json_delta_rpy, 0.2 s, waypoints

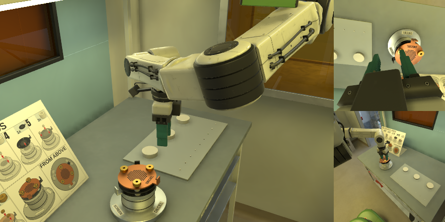R 656 92 207, 1 0 -100, -16 99 0, 48. Base. Camera 397 835 688, 29 -85 -45, -95 -32 0

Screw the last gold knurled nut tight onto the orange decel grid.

{"arm": {"position": {"x": -23.4, "y": -33.2, "z": 18.3}, "rotation": {"roll": 0.2, "pitch": 0.2, "yaw": 0.0}, "grip": 0.89}, "base": {"forward": 0.0, "left": -0.1, "turn_left": 0.0}}
